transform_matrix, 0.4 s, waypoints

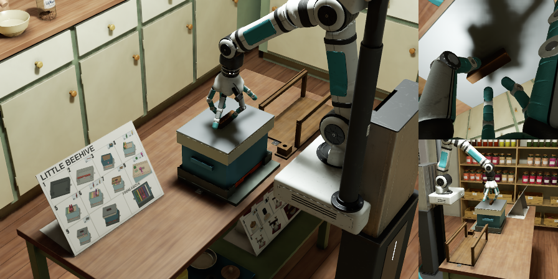R 493 -5 244, 8 1 -100, 100 -1 8, 48, tips 0 -32 146, 113 -37 129, 19 25 146, -19 26 146, -112 -37 130. Base. Camera -608 1546 1488, 49 -65 -58, -80 -60 0
matrix: 0.006 0.997 0.078 0.493 1.000 -0.006 0.007 -0.005 0.008 0.078 -0.997 0.244; gripper: 0.048; thumb: 0.000 -0.032 0.146; index: 0.113 -0.037 0.129; middle: 0.019 0.025 0.146; ring: -0.019 0.026 0.146; little: -0.112 -0.037 0.130
base: 0.000 0.000 0.000

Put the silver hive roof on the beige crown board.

matrix: 0.005 0.973 0.230 0.478 1.000 -0.005 0.001 -0.006 0.002 0.230 -0.973 0.307; index: 0.112 -0.036 0.130; middle: 0.019 0.026 0.146; ring: -0.018 0.026 0.147; little: -0.113 -0.037 0.129
